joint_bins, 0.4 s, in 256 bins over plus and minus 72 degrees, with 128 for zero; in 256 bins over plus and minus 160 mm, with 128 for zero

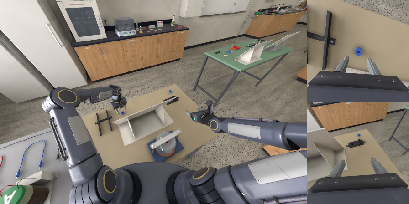R joints 56 13 40 135 -29 -17 167, 465 -255 198, 79 22 -58, 26 -97 0, 80. L joints 20 52 22 78 135 -59 59, 563 272 62, 0 0 -100, 63 -77 0, 55. Torso joints 592. Base. Head 1 48. Camera 52 1 744, 67 1 -74, 2 -100 0

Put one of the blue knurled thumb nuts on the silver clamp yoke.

128 128 128 128 128 128 128 186 128 129 128 127 128 128 128 128 128 128 128 128 128 128
